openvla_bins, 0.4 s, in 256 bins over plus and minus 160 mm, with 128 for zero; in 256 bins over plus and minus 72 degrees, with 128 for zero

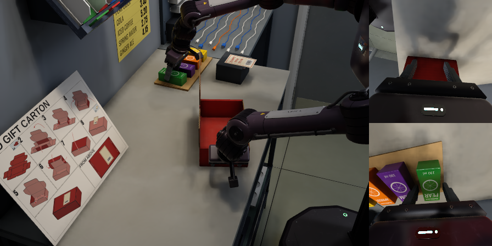R -52 -201 1684, -26 68 69, -47 53 -71, 62. L 126 119 1265, 2 31 95, -100 -1 3, 69. Base. Camera 891, -1 -80 -60

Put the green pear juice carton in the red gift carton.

128 133 132 128 128 128 144 129 126 130 128 128 128 161 128 128 128
